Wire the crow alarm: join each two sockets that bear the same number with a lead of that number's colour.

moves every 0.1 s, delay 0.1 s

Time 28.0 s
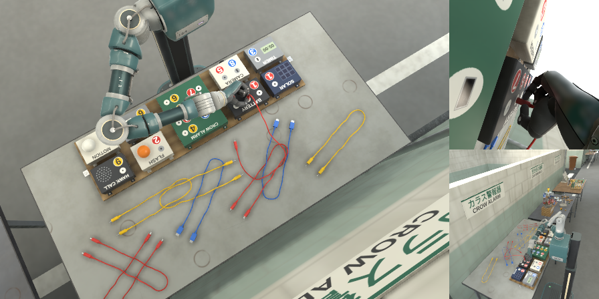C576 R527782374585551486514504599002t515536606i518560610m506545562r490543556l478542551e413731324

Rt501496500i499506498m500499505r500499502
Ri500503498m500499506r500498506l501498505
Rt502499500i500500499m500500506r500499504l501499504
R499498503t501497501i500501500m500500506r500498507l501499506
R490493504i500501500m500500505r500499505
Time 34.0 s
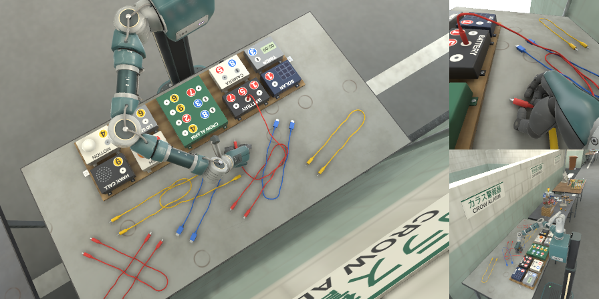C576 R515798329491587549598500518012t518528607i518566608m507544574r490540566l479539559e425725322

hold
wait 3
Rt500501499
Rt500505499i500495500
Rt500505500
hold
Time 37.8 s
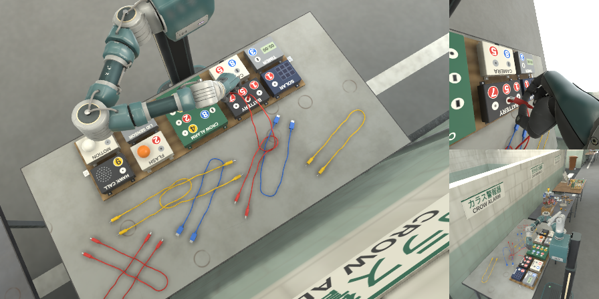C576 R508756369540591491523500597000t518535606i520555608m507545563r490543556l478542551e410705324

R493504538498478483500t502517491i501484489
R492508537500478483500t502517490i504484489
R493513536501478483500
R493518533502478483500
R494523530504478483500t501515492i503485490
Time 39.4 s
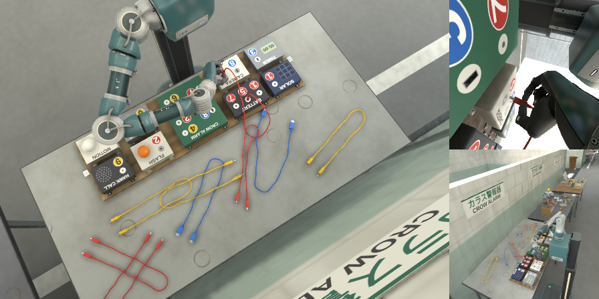C576 R502776400574550545448500585000t518535606i520555609m507545562r490543556l478542551e408739327

R506504504496499488500t501509496i501490494
R504503503497499491500
hold
R501500501499500499500
hold
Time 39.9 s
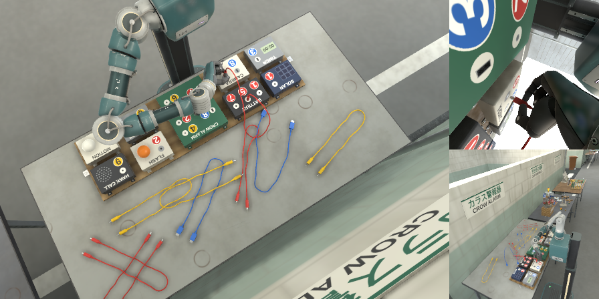C576 R504777400579542545447509584000t518535607i519555608m507545562r490543556l478542551e407741328

R500500502500500500500
hold
R500500501
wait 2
R500501501499500499500
R500503501498500497500
R500504502
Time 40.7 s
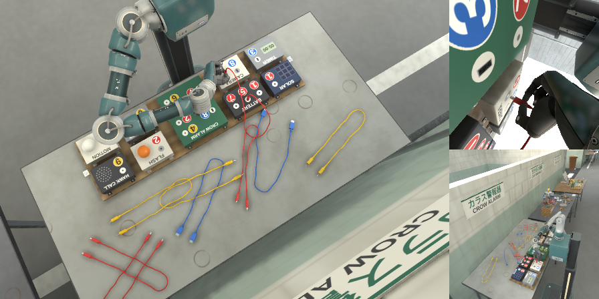C576 R504777400579542544447510584000t518535607i519555608m507545562r490543556l478542551e407741329

R500505502
hold
hold
Rt501511495i503488492m500500501
Rt501513493i503486490
Rt501515492i503485489
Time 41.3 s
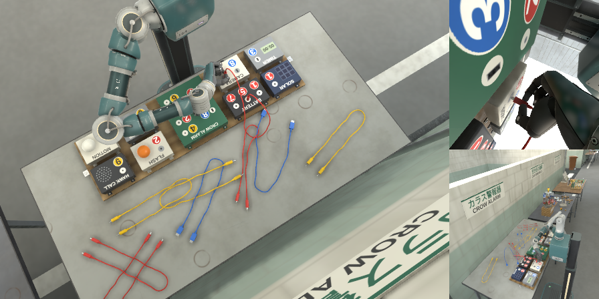C576 R504778401580540544448512584000t518535607i519555608m507545562r490543556l478542551e406742329

R499501500
R499501498499500501500
R499501497t501513493i503485490
R499501497i502486490
R499501496t501512494
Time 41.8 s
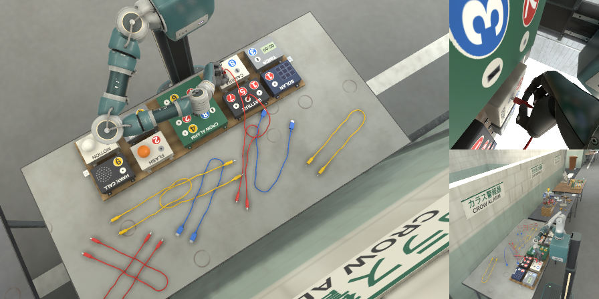C576 R504779400580541544447512584000t518535606i518556609m507545563r490543556l478542551e406742329

R499501497t501511494
R500501497t501511495
hold
Ri502486490
hold
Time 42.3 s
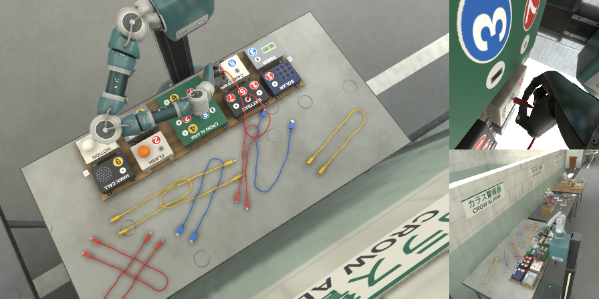C576 R503779399580541544447512584000t518536607i519557609m507545563r490543556l478542551e405742329

hold
hold
R502501500498500503500t501512494i503483488
R502501500497500506500t502520488i505477482r500499501l500499501
R503501500497500507500t503523485i506475478
R503502500497500506500t503524484
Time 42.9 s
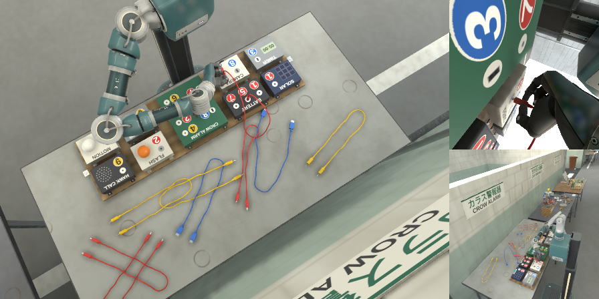C576 R503779399578545544447511584000t518536607i518557609m507545563r490543556l478542551e407741328

R502504499r500501499
R502505499i507474478l501501499
R502506498
R502507498
R502507497
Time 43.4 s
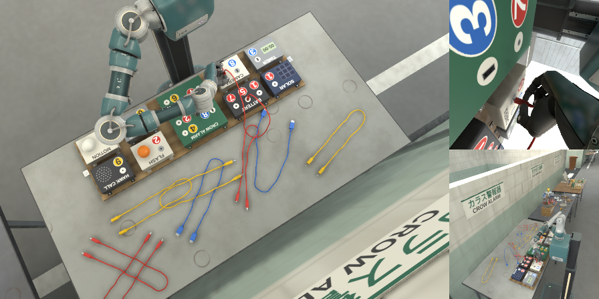C576 R503780400575550543446510584000t517537606i518557609m507545563r490543556l478542551e409740327

R501507497
R501507497
R501509497t504524483i506474480
hold
hold
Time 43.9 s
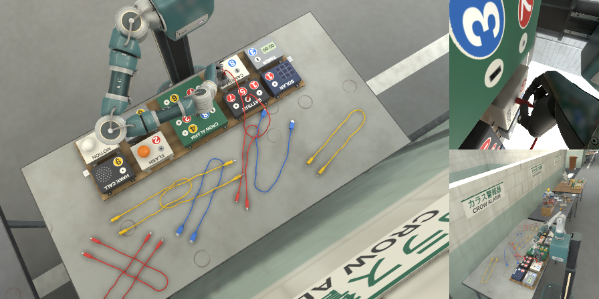C576 R504781399575550543446510584000t515537606i518558609m507545563r490543556l478542551e409740328

hold
R502505498
R502502498
R502500498
R502499499t505518488i505479485
R502498499t502506497i502492496
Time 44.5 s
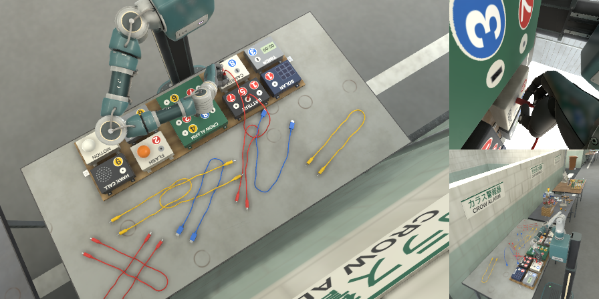C576 R503781399575551543446509584000t515538606i518558610m507545563r490543556l478542551e409740327

Rt500499500i500501500
Rt499499500
R501500500499500500500t498498500i499502500
Rt499497500i500501499
Rt500494500i500505499m500500502r500499501l500499501
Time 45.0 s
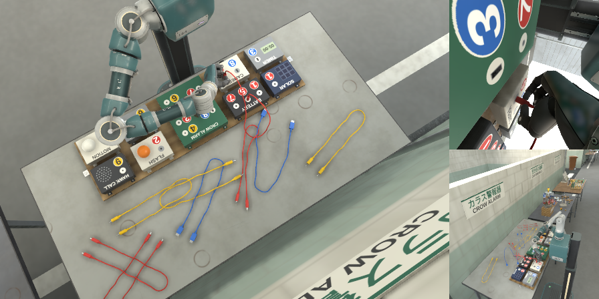C576 R504781398575551542446510584002t514536606i518561611m507545563r490543556l478542551e409740327

Rt502494500i500505498m500499505r500499502
Rt502497500i499504498m500498507r500498506l501498505
Rt502499500i500500498m500499507r500499504l500499504
R499499501t502497500i500501499m500500506r500498507l500498506
R492494497t501497500l500499504
